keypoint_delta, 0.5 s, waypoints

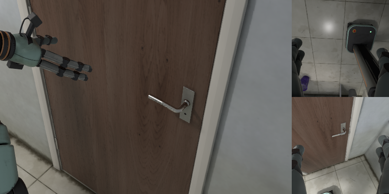R -163 613 735, 68 54 49, 60 -3 -80, 126, tips 0 -75 146, 12 74 147, -12 74 147. L -725 840 1171, 0 100 0, 81 0 -59, 126, tips 0 75 145, 12 -74 147, -12 -74 147. Camera 1989, 2 71 70, 100 -3 0

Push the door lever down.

R502454501i500500500m500500500 L501453500
